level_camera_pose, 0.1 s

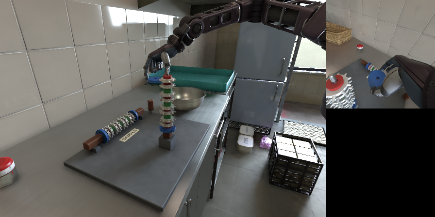R -26 143 586, -12 89 -44, -97 -1 24, 31, tips 12 9 104, 13 68 105, 5 38 52, -8 35 47, -18 34 43. Base. Camera 372, 0 40 92, 100 1 0
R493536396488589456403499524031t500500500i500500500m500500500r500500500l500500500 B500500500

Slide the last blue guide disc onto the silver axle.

R500525393483589458407500537016t500516498i501484498r500500501
